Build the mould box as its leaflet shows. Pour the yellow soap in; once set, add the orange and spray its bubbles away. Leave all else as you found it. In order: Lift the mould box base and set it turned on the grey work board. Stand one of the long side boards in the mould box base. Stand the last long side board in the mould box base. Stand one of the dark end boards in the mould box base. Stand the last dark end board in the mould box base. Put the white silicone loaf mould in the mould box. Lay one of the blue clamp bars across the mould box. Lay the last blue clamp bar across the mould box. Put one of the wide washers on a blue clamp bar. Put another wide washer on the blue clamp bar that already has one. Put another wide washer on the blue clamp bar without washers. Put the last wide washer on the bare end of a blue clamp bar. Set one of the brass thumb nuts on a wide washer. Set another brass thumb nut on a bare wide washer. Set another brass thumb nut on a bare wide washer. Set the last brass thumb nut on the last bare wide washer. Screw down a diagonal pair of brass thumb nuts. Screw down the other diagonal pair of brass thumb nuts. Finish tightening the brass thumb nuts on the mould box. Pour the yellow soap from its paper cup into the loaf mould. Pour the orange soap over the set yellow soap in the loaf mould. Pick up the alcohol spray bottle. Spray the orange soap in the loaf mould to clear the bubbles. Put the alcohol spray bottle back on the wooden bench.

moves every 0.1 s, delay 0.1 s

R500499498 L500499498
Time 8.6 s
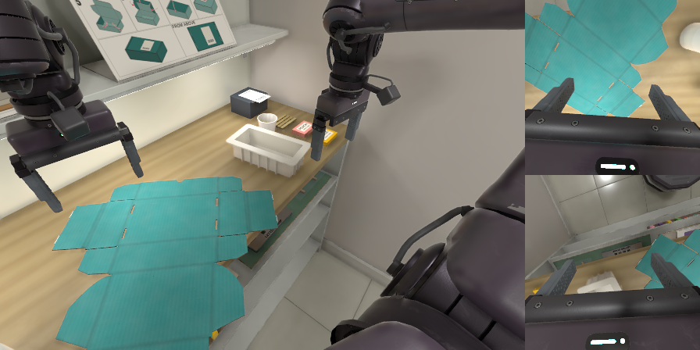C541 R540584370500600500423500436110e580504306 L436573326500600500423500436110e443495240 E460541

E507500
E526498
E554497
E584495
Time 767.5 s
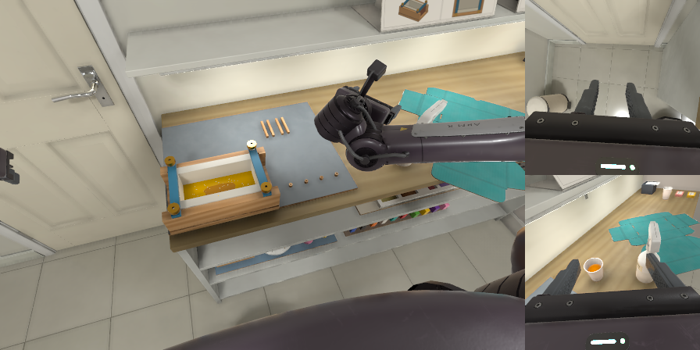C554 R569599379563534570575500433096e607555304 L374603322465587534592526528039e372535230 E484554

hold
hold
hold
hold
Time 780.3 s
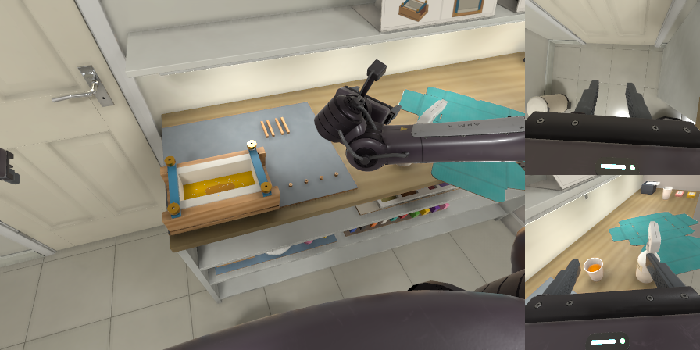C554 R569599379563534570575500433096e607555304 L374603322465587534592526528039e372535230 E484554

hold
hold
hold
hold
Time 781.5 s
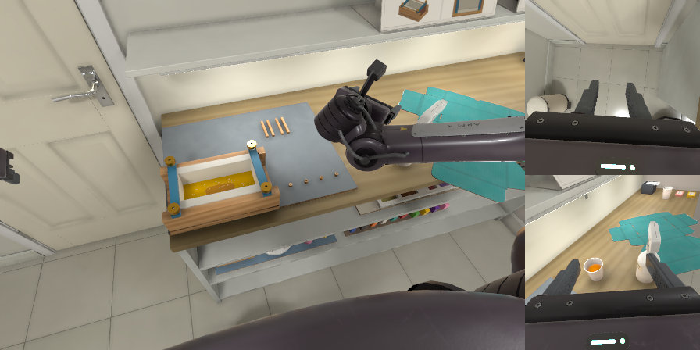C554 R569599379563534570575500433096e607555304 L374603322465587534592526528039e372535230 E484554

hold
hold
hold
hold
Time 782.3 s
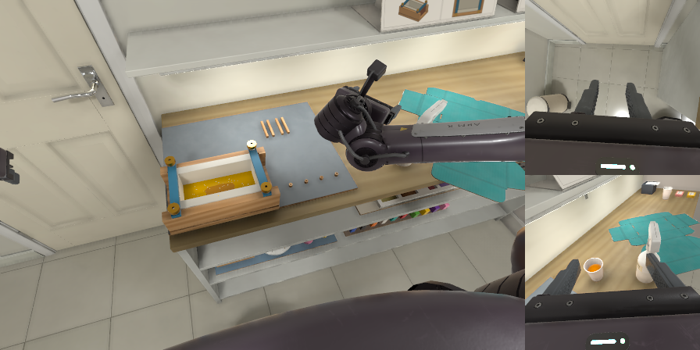C554 R569599379563534570575500433096e607555304 L374603322465587534592526528039e372535230 E484554

hold
hold
hold
hold
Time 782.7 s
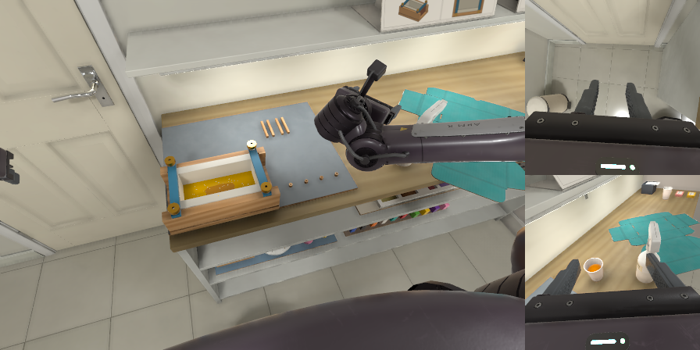C554 R569599379563534570575500433096e607555304 L374603322465587534592526528039e372535230 E484554

hold
hold
hold
hold
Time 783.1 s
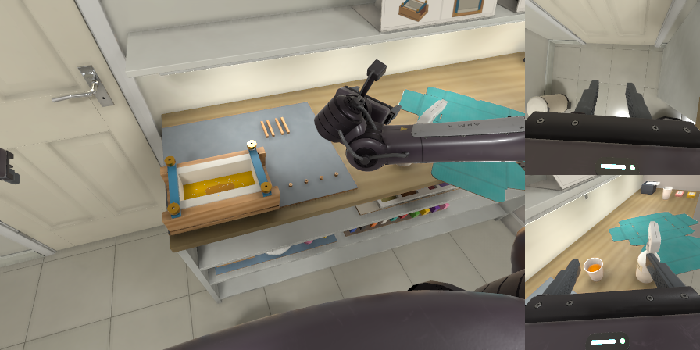C554 R569599379563534570575500433096e607555304 L374603322465587534592526528039e372535230 E484554

hold
hold
hold
hold
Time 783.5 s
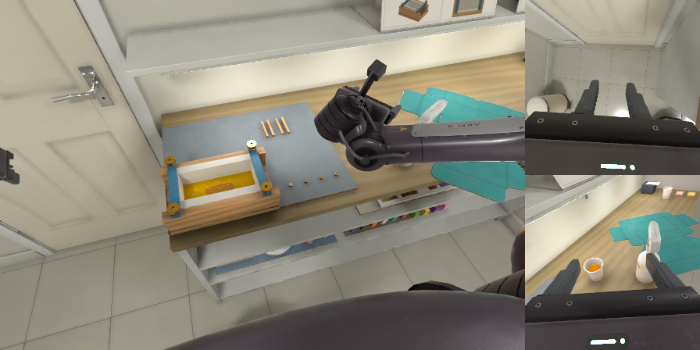C554 R569599379563534570575500433096e607555304 L374603322465587534592526528039e372535230 E484554

hold
hold
hold
hold
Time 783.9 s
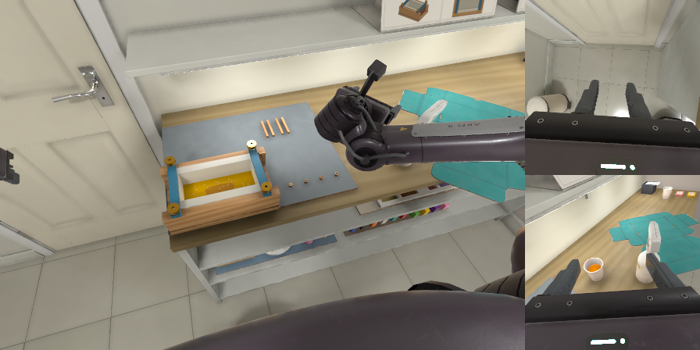C554 R569599379563534570575500433096e607555304 L374603322465587534592526528039e372535230 E484554

hold
hold
hold
hold
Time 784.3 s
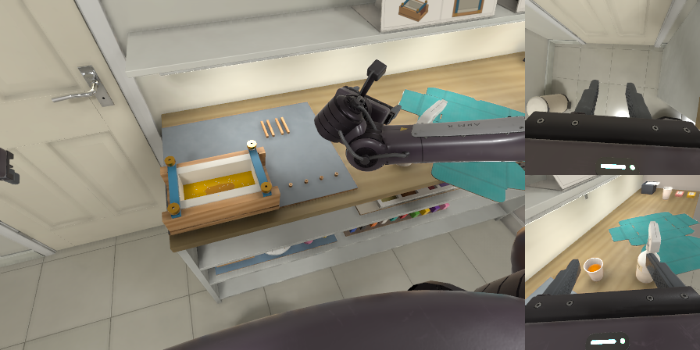C554 R569599379563534570575500433096e607555304 L374603322465587534592526528039e372535230 E484554

hold
hold
hold
hold
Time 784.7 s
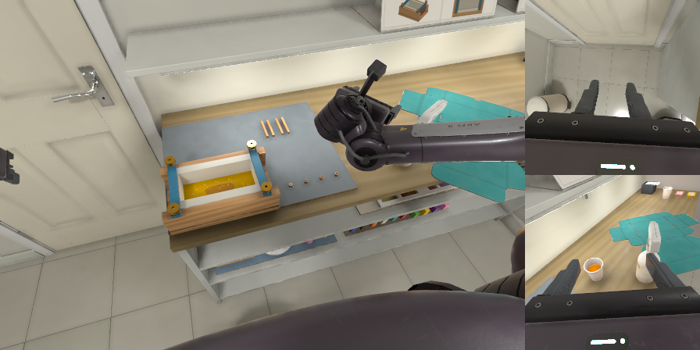C554 R569599379563534570575500433096e607555304 L374603322465587534592526528039e372535230 E484554

hold
hold
hold
hold
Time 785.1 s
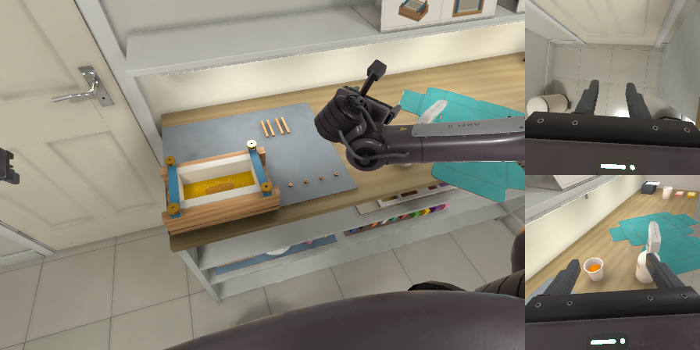C554 R569599379563534570575500433096e607555304 L374603322465587534592526528039e372535230 E484554

hold
hold
hold
hold
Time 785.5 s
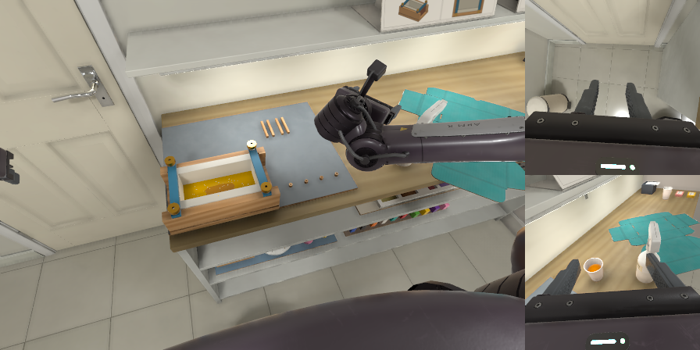C554 R569599379563534570575500433096e607555304 L374603322465587534592526528039e372535230 E484554

hold
hold
hold
hold
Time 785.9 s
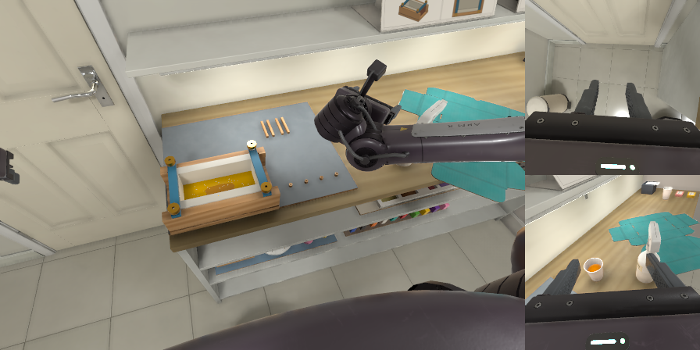C554 R569599379563534570575500433096e607555304 L374603322465587534592526528039e372535230 E484554

hold
hold
hold
hold
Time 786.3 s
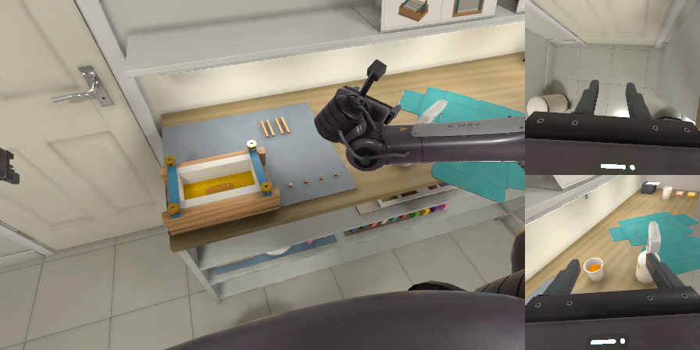C554 R569599379563534570575500433096e607555304 L374603322465587534592526528039e372535230 E484554

hold
hold
hold
hold
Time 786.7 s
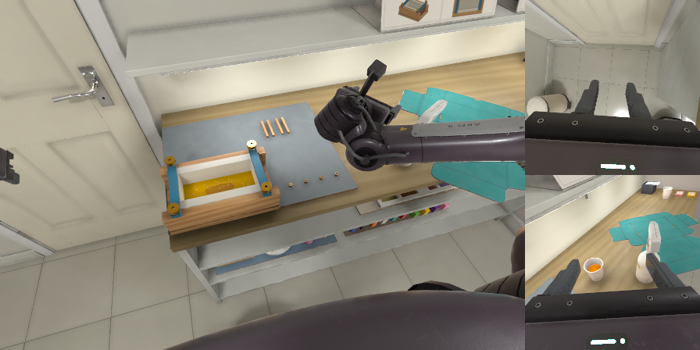C554 R569599379563534570575500433096e607555304 L374603322465587534592526528039e372535230 E484554

hold
hold
hold
hold
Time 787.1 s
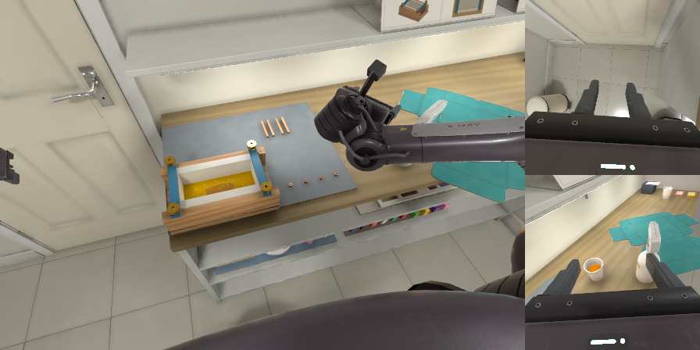C554 R569599379563534570575500433096e607555304 L374603322465587534592526528039e372535230 E484554

hold
hold
hold
hold
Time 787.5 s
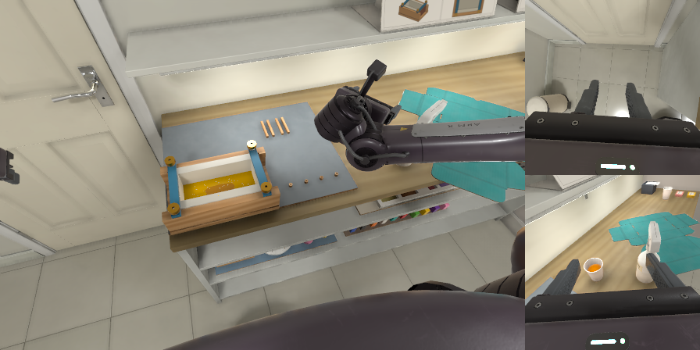C554 R569599379563534570575500433096e607555304 L374603322465587534592526528039e372535230 E484554

hold
hold
hold
hold
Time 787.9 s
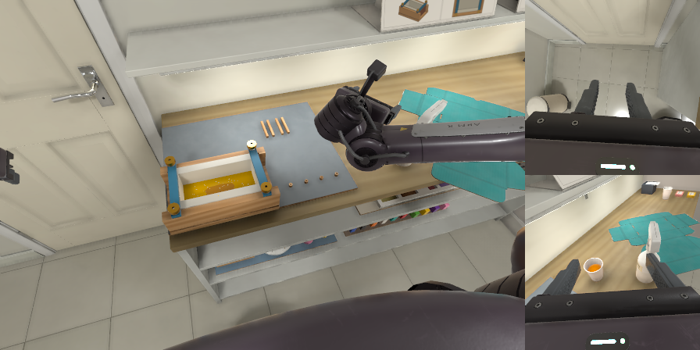C554 R569599379563534570575500433096e607555304 L374603322465587534592526528039e372535230 E484554

hold
hold
hold
hold
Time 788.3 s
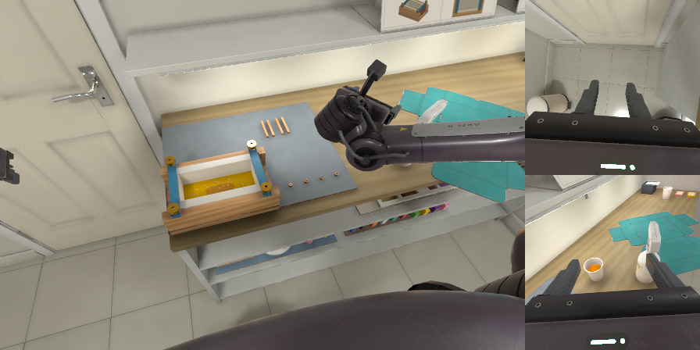C554 R569599379563534570575500433096e607555304 L374603322465587534592526528039e372535230 E484554

hold
hold
hold
hold
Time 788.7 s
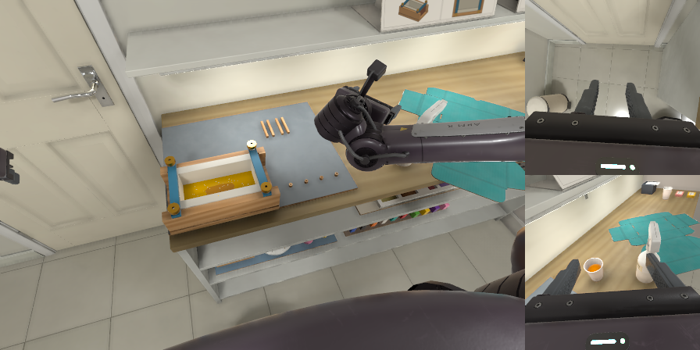C554 R569599379563534570575500433096e607555304 L374603322465587534592526528039e372535230 E484554

hold
hold
hold
hold
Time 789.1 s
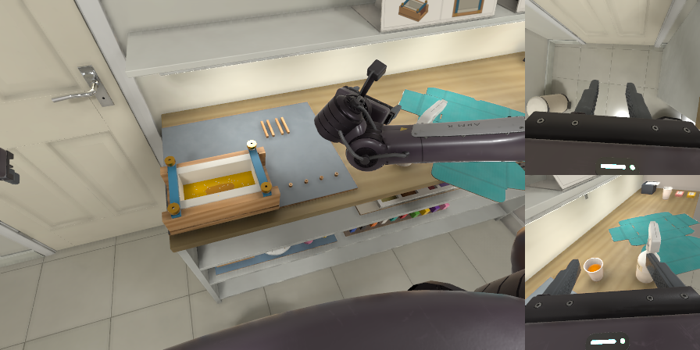C554 R569599379563534570575500433096e607555304 L374603322465587534592526528039e372535230 E484554

hold
hold
hold
hold
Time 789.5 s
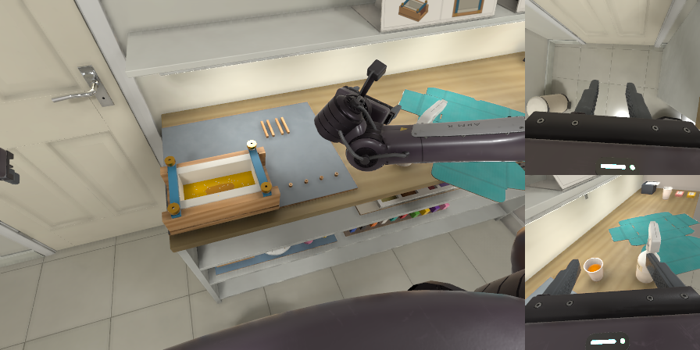C554 R569599379563534570575500433096e607555304 L374603322465587534592526528039e372535230 E484554

hold
hold
hold
hold
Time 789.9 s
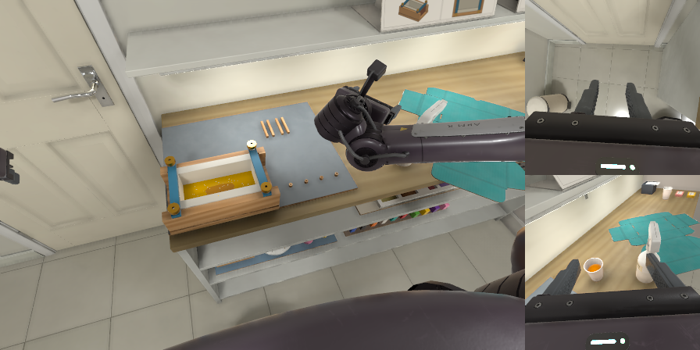C554 R569599379563534570575500433096e607555304 L374603322465587534592526528039e372535230 E484554

hold
hold
hold
hold
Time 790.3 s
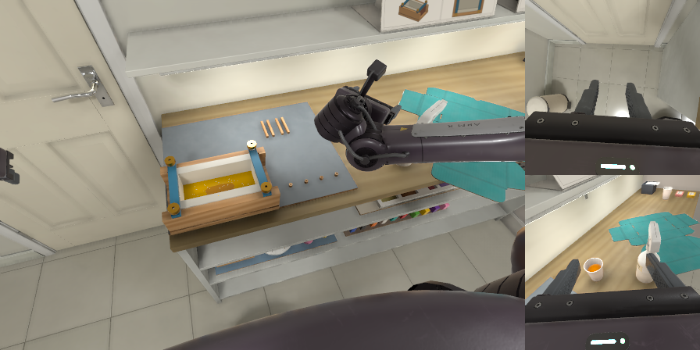C554 R569599379563534570575500433096e607555304 L374603322465587534592526528039e372535230 E484554

hold
hold
hold
hold
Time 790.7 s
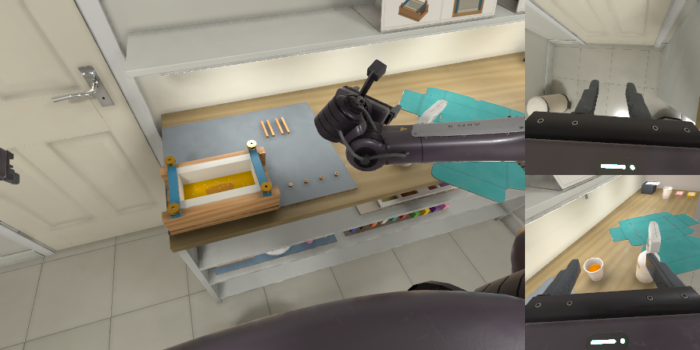C554 R569599379563534570575500433096e607555304 L374603322465587534592526528039e372535230 E484554

hold
hold
hold
hold
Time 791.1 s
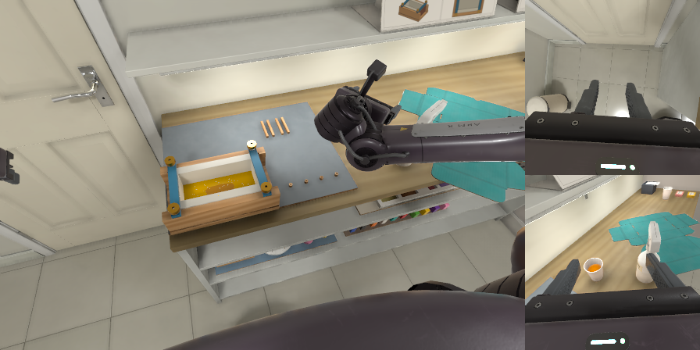C554 R569599379563534570575500433096e607555304 L374603322465587534592526528039e372535230 E484554

hold
hold
hold
hold
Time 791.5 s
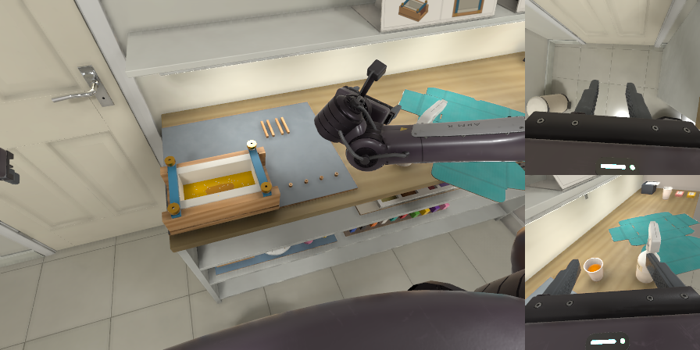C554 R569599379563534570575500433096e607555304 L374603322465587534592526528039e372535230 E484554

hold
hold
hold
hold
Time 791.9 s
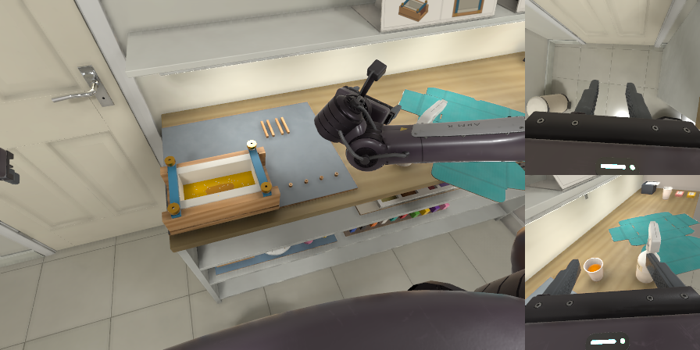C554 R569599379563534570575500433096e607555304 L374603322465587534592526528039e372535230 E484554

hold
hold
hold
hold
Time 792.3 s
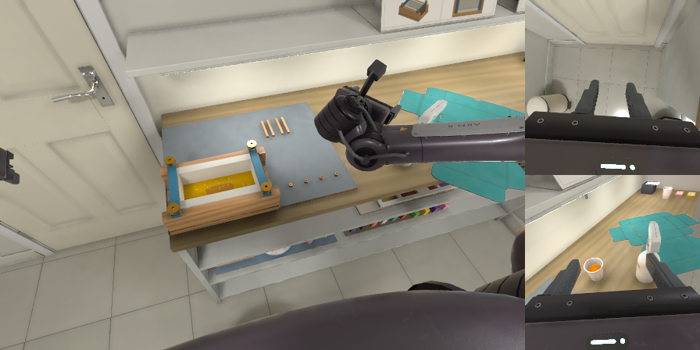C554 R569599379563534570575500433096e607555304 L374603322465587534592526528039e372535230 E484554

hold
hold
hold
hold
